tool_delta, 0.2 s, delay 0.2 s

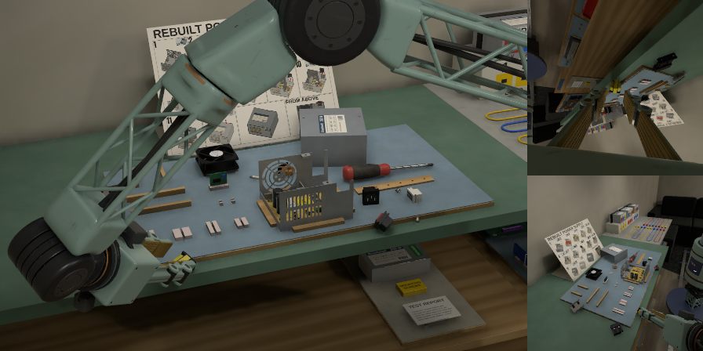R -182 758 1167, 34 52 78, -71 -40 58, 44. Base. Camera 816, -2 46 89, 100 3 0

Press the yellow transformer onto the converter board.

R506498498500495498500 B500500500
